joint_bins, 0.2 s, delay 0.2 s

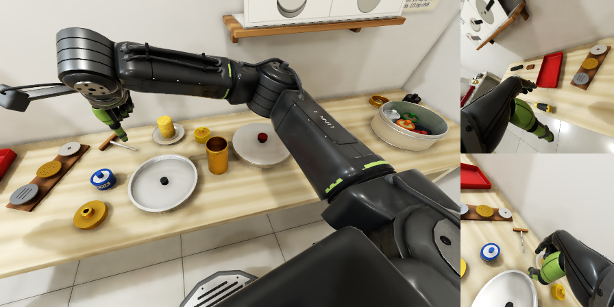R joints 91 10 -73 95 55 -94 69, 506 60 152, 4 1 -100, 99 17 4, 20, tips 15 22 124, 15 71 126, 7 44 74, -10 40 66, -21 39 59. L joints 109 89 -78 123 74 -96 56, 384 425 195, 3 1 -100, -89 -46 -3, 96, tips 15 12 123, 21 -106 124, 4 -106 125, -13 -107 122, -28 -104 102. Torso joints 305. Base. Camera 92 -31 451, 59 -29 -75, -44 -90 0

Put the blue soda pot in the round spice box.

124 121 125 122 124 136 124 54 128 128 128 128 128 128 128 128 128 128 128 128 128 128 128 128 128 128 128 128 128 128 255 128 128 128 128 128 128 128 128 128 128 128 128 128 128 128 128 128 128 128
